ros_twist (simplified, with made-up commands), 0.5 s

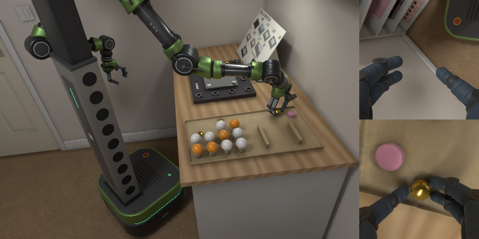R 491 -644 822, -1 0 -100, -98 21 0, 29, tips 0 -23 146, 12 23 147, -12 22 147. L 164 219 842, 39 0 -92, -92 0 -39, 46, tips 0 32 145, 12 -31 147, -12 -30 147. Base. Camera -439 -1171 1594, 46 65 -61, 75 -65 -12

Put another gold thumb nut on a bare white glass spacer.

right_twist: {linear: {x: 0.000, y: 0.000, z: 0.000}, angular: {x: 0.00, y: 0.00, z: 0.00}}
right_gripper: {position: 0.005}
right_thumb: {thumb_x: 0.000, thumb_y: 0.010, thumb_z: -0.003}
right_index: {index_x: 0.000, index_y: -0.007, index_z: -0.002}
right_middle: {middle_x: 0.000, middle_y: -0.005, middle_z: -0.002}
left_twist: {linear: {x: 0.000, y: 0.000, z: 0.000}, angular: {x: 0.00, y: 0.00, z: 0.00}}
left_gripper: {position: 0.046}
left_thumb: {thumb_x: 0.000, thumb_y: 0.000, thumb_z: 0.000}
left_index: {index_x: 0.000, index_y: 0.000, index_z: 0.000}
left_middle: {middle_x: 0.000, middle_y: 0.000, middle_z: 0.000}
cmd_vel: {linear: {x: 0.000, y: 0.000}, angular: {z: 0.000}}
